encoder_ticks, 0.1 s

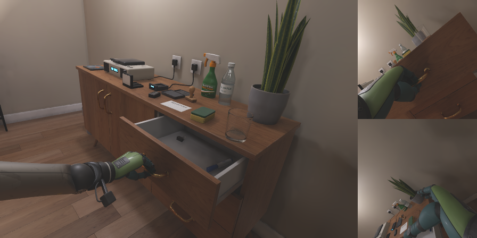R joints -3 22 0 136 48 -49 74, 464 -117 517, 30 95 -11, 95 -31 -7, 96, tips 15 -12 123, 21 106 124, 4 106 125, -13 107 122, -28 104 102. L joints -14 -1 19 70 140 -27 -143, 432 312 34, 64 2 -77, -77 -3 -64, 0, tips 16 -55 118, 21 -61 125, 4 -49 124, -12 -55 121, -28 -70 109. Camera 136 -126 475, 62 67 -40, 75 -65 9
2010,2295,2047,3601,2598,1494,2894,96,15,-12,123,21,106,124,4,106,125,-13,107,122,-28,104,102,1885,2036,2261,2845,3645,1744,416,0,16,-55,118,21,-61,125,4,-49,124,-12,-55,121,-28,-70,109

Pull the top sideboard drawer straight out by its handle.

2011,2295,2047,3601,2597,1494,2894,96,15,-12,123,21,106,124,4,106,125,-13,107,122,-28,104,102,1807,2029,2260,2888,3697,1715,381,0,19,-70,109,20,-44,119,4,-44,121,-12,-52,120,-27,-67,109
